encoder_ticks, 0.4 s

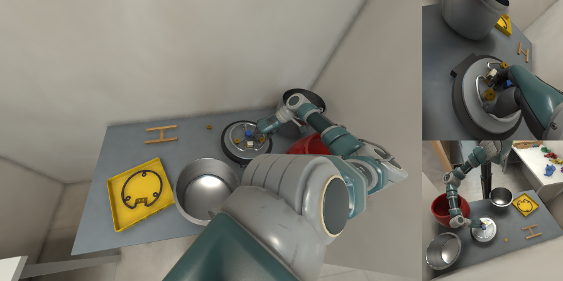R joints -47 49 47 81 102 -80 -97, 203 -546 102, 1 0 -100, 60 80 0, 34, tips 15 22 125, 24 72 126, 6 71 125, -10 40 66, -21 39 59. Torso joints 775. Base. Head -48 56. Camera 97 -60 734, 37 -41 -83, -74 -67 0
1508,2602,2583,2974,3210,1133,942,34,15,22,125,24,72,126,6,71,125,-10,40,66,-21,39,59,775,0,0,2048,1502,2685

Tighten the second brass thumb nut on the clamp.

1596,2798,2351,2877,3211,953,496,32,15,25,125,24,69,126,6,68,125,-10,40,66,-21,39,59,775,0,0,2048,1502,2685
